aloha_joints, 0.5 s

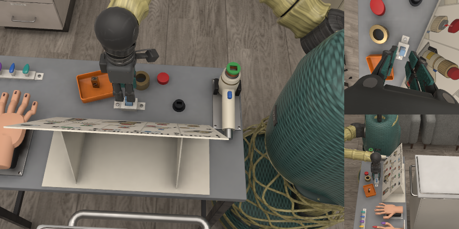R joints 111 27 92 106 111 95 -104, 630 40 86, 0 1 -100, -7 100 1, 32. Torso joints 395. Camera 489 485 844, 2 -46 -89, -99 -11 4
[1.942, 0.473, 1.603, 1.855, 1.942, 1.660, -1.811, 0.28, 0.395]

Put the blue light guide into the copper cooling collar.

[1.930, 0.477, 1.593, 1.868, 1.932, 1.646, -1.806, 0.28, 0.394]
